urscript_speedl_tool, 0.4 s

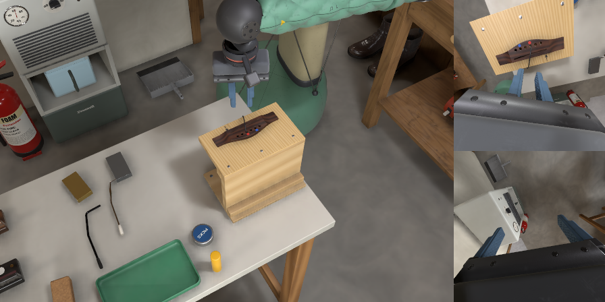R -557 728 1345, 0 100 0, 36 0 -93, 110. L 5 793 699, 0 100 -7, -100 0 -2, 24. Camera 1867, -3 81 58, 100 3 0

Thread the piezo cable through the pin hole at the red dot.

speedl(in_tool([0.000, -0.001, 0.000, 0.00, 0.00, 0.00]), a=5) # right
rq_move(0) # right
speedl(in_tool([0.010, 0.001, -0.155, 0.00, 0.00, 0.00]), a=5) # left
rq_move(199) # left
